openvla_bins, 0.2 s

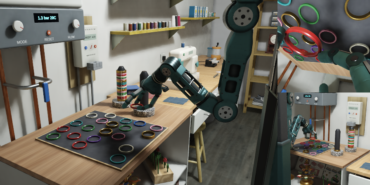R 1 68 1089, -49 83 26, 12 36 -92, 88, tips 0 -71 154, -1 -1 146, -73 42 153. Base. Camera 523, 0 -96 -30

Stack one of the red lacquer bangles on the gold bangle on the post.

133 98 149 129 127 129 146 128 128 128 128 128 128 128 128 128 128 128 128
